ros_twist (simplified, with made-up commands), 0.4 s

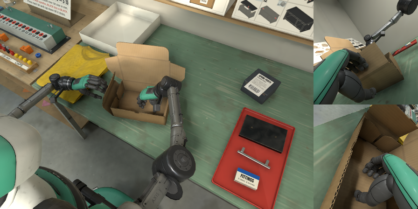R 558 30 17, 0 0 -100, -14 99 0, 45, tips 19 16 124, 21 76 125, 4 76 125, -13 77 121, -27 79 109. L 487 236 72, 27 -77 -59, -21 55 -81, 51, tips 15 -14 124, 21 -80 125, 4 -80 126, -13 -80 122, -28 -83 110. Base. Camera 141 -317 838, 45 33 -83, 51 -86 -6

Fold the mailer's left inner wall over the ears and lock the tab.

right_twist: {linear: {x: 0.000, y: 0.000, z: 0.000}, angular: {x: 0.01, y: 0.00, z: 0.00}}
right_gripper: {position: 0.043}
right_thumb: {thumb_x: -0.010, thumb_y: 0.002, thumb_z: 0.000}
right_index: {index_x: -0.001, index_y: -0.003, index_z: 0.001}
right_middle: {middle_x: 0.000, middle_y: 0.000, middle_z: 0.000}
right_ring: {ring_x: 0.000, ring_y: 0.000, ring_z: 0.000}
right_little: {little_x: 0.000, little_y: 0.000, little_z: 0.000}
left_twist: {linear: {x: 0.026, y: -0.084, z: 0.002}, angular: {x: -0.02, y: -0.01, z: 0.00}}
left_gripper: {position: 0.051}
left_thumb: {thumb_x: 0.000, thumb_y: 0.000, thumb_z: 0.000}
left_index: {index_x: 0.000, index_y: 0.000, index_z: 0.000}
left_middle: {middle_x: 0.000, middle_y: 0.000, middle_z: 0.000}
left_ring: {ring_x: 0.000, ring_y: 0.000, ring_z: 0.000}
left_little: {little_x: 0.000, little_y: 0.000, little_z: 0.000}
cmd_vel: {linear: {x: 0.000, y: 0.000}, angular: {z: 0.000}}
